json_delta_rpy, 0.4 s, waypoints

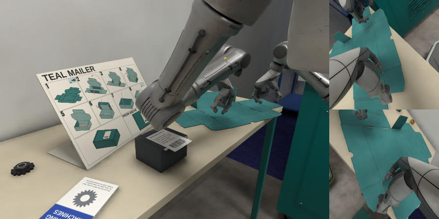R 454 -308 59, -22 -23 -95, 78 54 -31, 27, tips 15 21 122, 17 81 123, 7 47 80, -11 43 72. L 456 -26 59, -2 37 -93, -28 89 36, 27, tips 15 -21 122, 16 -81 123, 7 -47 80, -11 -43 71. Base. Camera -145 513 372, 84 -41 -36, -44 -90 -1

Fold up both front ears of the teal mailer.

{"right": {"position": {"x": -0.5, "y": -23.2, "z": 3.1}, "rotation": {"roll": 9.5, "pitch": -12.6, "yaw": 0.0}, "grip": 0.27, "thumb": {"thumb_x": -0.2, "thumb_y": 0.0, "thumb_z": -0.1}, "index": {"index_x": -0.3, "index_y": -0.1, "index_z": -0.1}, "middle": {"middle_x": -0.1, "middle_y": -0.6, "middle_z": 0.5}, "ring": {"ring_x": 0.0, "ring_y": 0.2, "ring_z": -0.6}}, "left": {"position": {"x": -0.3, "y": 23.7, "z": 1.7}, "rotation": {"roll": -15.5, "pitch": -4.3, "yaw": -0.7}, "thumb": {"thumb_x": 0.2, "thumb_y": -0.4, "thumb_z": 0.0}, "index": {"index_x": -0.1, "index_y": 0.0, "index_z": 0.0}, "middle": {"middle_x": 0.0, "middle_y": 0.3, "middle_z": 0.6}, "ring": {"ring_x": 0.0, "ring_y": -0.1, "ring_z": 0.3}}}
